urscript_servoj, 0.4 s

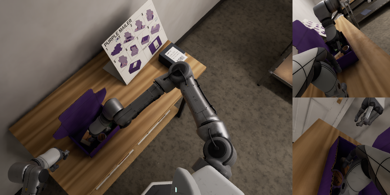R joints 69 48 -85 112 69 -36 7, 582 -26 36, 1 1 -100, 25 97 1, 38, tips 13 13 127, 16 86 126, 7 48 71, -11 45 63. L joints 53 61 -49 110 98 -64 -32, 598 193 117, 0 0 -100, -10 99 0, 17, tips 16 -27 122, 18 -74 123, 7 -47 80, -11 -44 71. Torso joints 778. Base. Camera 170 115 1303, 27 -33 -90, -74 -67 2
servoj([1.2090, 0.8390, -1.4917, 1.9531, 1.2048, -0.6333, 0.1300]) # right
rq_move(163) # right
set_thumb([0.013, 0.013, 0.127]) # right
set_index([0.016, 0.086, 0.126]) # right
set_middle([0.007, 0.048, 0.071]) # right
set_ring([-0.011, 0.045, 0.063]) # right
servoj([0.9277, 1.0681, -0.8629, 1.9241, 1.7103, -1.1104, -0.5586]) # left
rq_move(213) # left
set_thumb([0.016, -0.027, 0.122]) # left
set_index([0.018, -0.074, 0.123]) # left
set_middle([0.007, -0.047, 0.080]) # left
set_ring([-0.011, -0.044, 0.071]) # left
set_torso([0.778])
set_base([0.000, 0.000, 0.0000])

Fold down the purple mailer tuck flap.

servoj([1.1682, 0.8991, -1.3565, 2.1290, 0.8767, -0.8328, 0.6473]) # right
rq_move(167) # right
set_thumb([0.014, 0.015, 0.126]) # right
set_middle([0.007, 0.047, 0.080]) # right
set_ring([-0.011, 0.044, 0.070]) # right
servoj([0.9251, 1.0658, -0.8650, 1.9217, 1.7072, -1.1084, -0.5610]) # left
rq_move(212) # left
set_torso([0.781])
set_base([0.000, 0.000, 0.0001])
